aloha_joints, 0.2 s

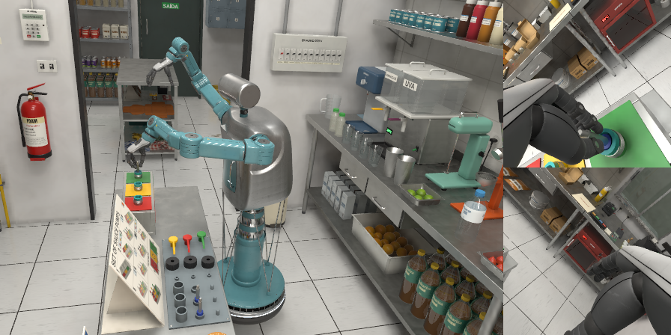R joints 148 70 -81 95 -84 110 -154, 403 -408 487, 0 0 -100, 100 0 0, 96, tips 15 -12 123, 21 106 124, 4 106 125. L joints 103 -11 -90 64 59 -86 79, 566 -106 177, -5 3 -100, -100 -7 5, 7, tips 14 -33 124, 25 -52 126, 6 -57 126. Torso joints 265. Base. Camera 731 1739 1039, -34 -84 -42, -94 34 8
[1.791, -0.184, -1.570, 1.115, 1.035, -1.496, 1.373, 0.07, 0.014, -0.033, 0.124, 0.025, -0.052, 0.126, 0.006, -0.057, 0.126, 2.586, 1.218, -1.411, 1.655, -1.464, 1.920, -2.680, 1.00, 0.015, -0.012, 0.123, 0.021, 0.106, 0.124, 0.004, 0.106, 0.125, 0.265, 0.000, 0.000, 0.000]

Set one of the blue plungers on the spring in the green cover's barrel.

[1.806, -0.163, -1.555, 1.145, 1.045, -1.516, 1.373, 0.24, 0.014, -0.023, 0.124, 0.024, -0.065, 0.126, 0.006, -0.068, 0.126, 2.586, 1.217, -1.411, 1.655, -1.464, 1.920, -2.680, 1.00, 0.015, -0.012, 0.123, 0.021, 0.106, 0.124, 0.004, 0.106, 0.125, 0.265, 0.000, 0.000, 0.000]
